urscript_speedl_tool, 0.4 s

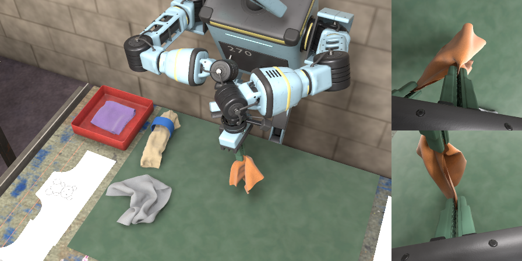R 75 1125 939, 11 73 -67, -99 2 -14, 5. L 91 1091 851, 15 99 -7, -49 1 -87, 3. Base. Camera 2158, -3 75 66, 100 3 0

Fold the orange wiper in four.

speedl(in_tool([0.004, -0.030, 0.045, 0.00, -0.28, -0.01]), a=5) # right
rq_move(253) # right
speedl(in_tool([0.038, 0.017, 0.090, -0.01, -0.08, 0.12]), a=5) # left
rq_move(255) # left
set_base([0.000, 0.000, 0.000])
